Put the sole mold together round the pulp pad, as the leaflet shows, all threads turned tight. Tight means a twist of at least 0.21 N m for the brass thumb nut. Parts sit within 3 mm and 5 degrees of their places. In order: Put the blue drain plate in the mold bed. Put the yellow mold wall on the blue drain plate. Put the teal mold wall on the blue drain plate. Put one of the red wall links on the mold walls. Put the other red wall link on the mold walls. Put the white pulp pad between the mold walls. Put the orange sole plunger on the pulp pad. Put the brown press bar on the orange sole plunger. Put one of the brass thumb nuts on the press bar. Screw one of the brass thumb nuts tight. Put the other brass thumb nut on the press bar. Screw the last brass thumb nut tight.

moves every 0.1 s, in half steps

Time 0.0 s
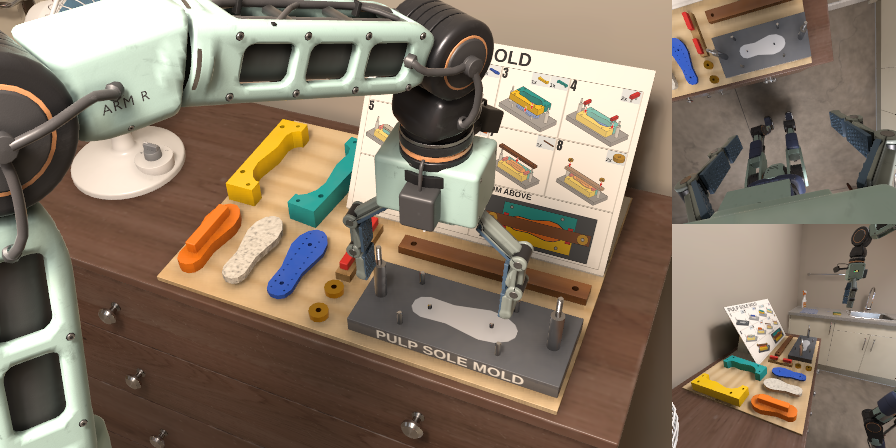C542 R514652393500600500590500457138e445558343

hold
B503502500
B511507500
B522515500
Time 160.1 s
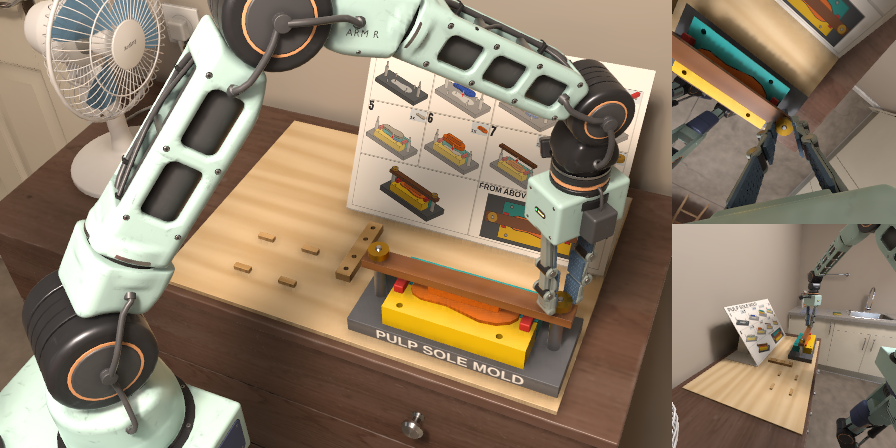C542 R557688423501600500595499533027e480577407

R495500497498604500500
R495500497498604502500
R495500497498604502500
R495500497498604500500
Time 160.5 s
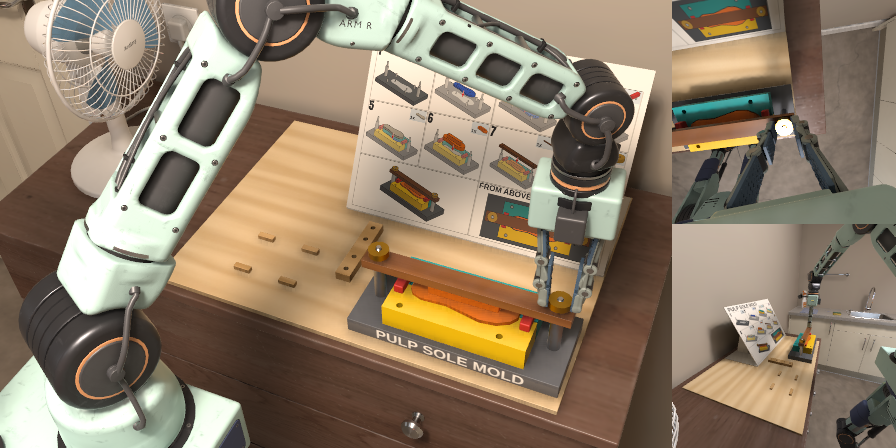C542 R557688423501600500590499456027e478578412

R495500497498604502500e490510534
R493500497500604502500
R493500497498604502500
R494500499498604502500
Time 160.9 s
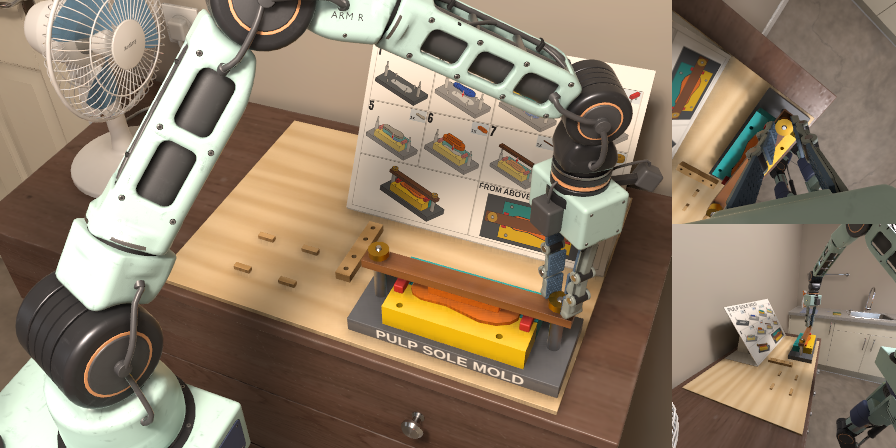C542 R557688423501600500533500406027e476580418

R494500499498604502500
R494500499500604502500
R494500499500604502500e492518534
R494500499500602502500
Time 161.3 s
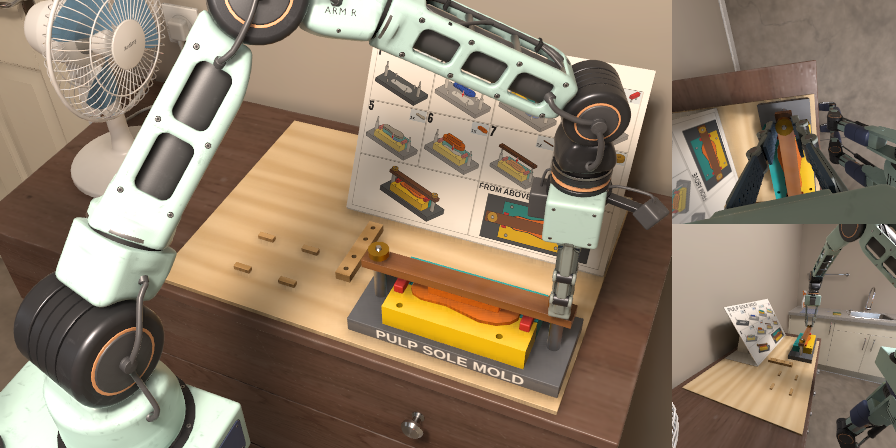C542 R557688423501600500458500409027e475583425

R494500501500604502500
R494500501500606502500
R494500501500606502500
R494500501500604502500
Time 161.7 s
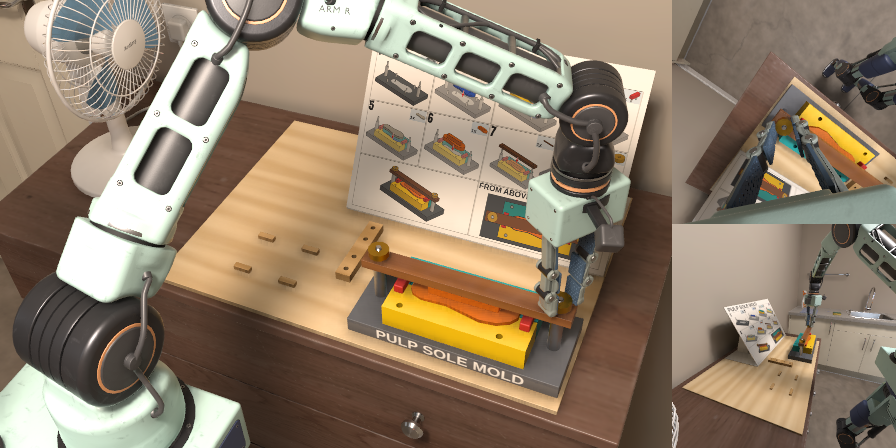C542 R557688422501600500406501466027e474587431

R496500501500602502500e494526534
R496500503500604502500
R496500503498604502500
R496500503498602502500
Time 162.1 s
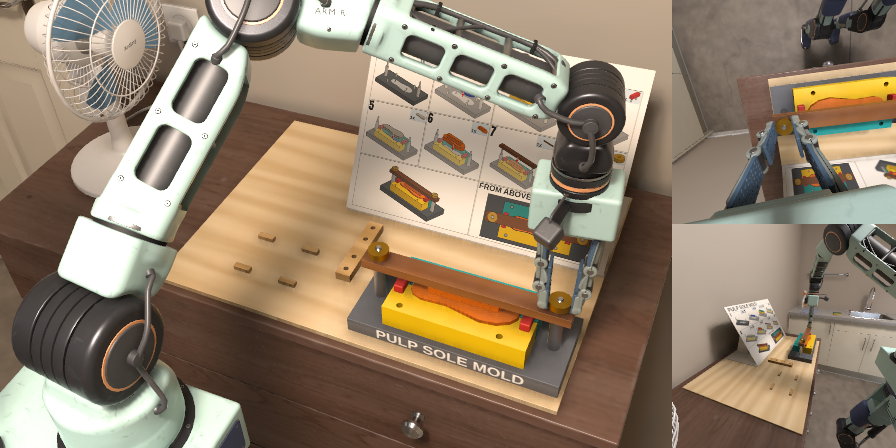C542 R556688422500600500409500542027e473592438

R498500502500600500500
R498500502500582500500
R498498500500560500500e499520516
R498498500500532500500
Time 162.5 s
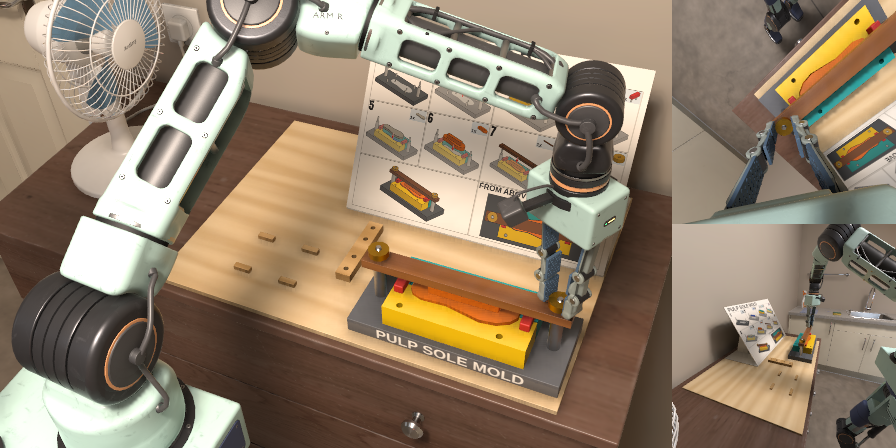C542 R556688423500600500444500583027e472597442

R498498500500510500500
hold
hold
R500498500500478500514
